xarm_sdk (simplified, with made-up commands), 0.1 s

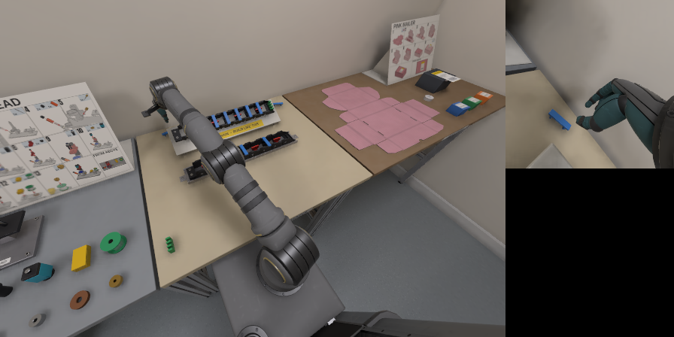R 720 162 932, 16 3 -99, 97 19 16, 12, tips 13 22 104, 12 57 106, 5 36 62. Base. Head -27 52. Camera 7 124 1375, 55 -29 -78, -46 -89 0
arm.set_servo_cartesian([719.6, 161.8, 931.7, 170.8, -0.1, 101.2])
arm.set_gripper_position(123)
arm.move_thumb(12.8, 22.1, 104.3)
arm.move_index(12.5, 56.6, 105.6)
arm.move_middle(5.2, 36.2, 62.4)
base.move(0.0, 0.0, 0.0)
head.move(-27.3, 51.7)

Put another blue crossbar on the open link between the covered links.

arm.set_servo_cartesian([719.6, 162.4, 920.1, 171.5, 0.1, 101.2])
arm.set_gripper_position(118)
arm.move_thumb(13.0, 22.0, 104.2)
arm.move_index(12.3, 56.3, 105.5)
arm.move_middle(5.1, 36.2, 62.4)
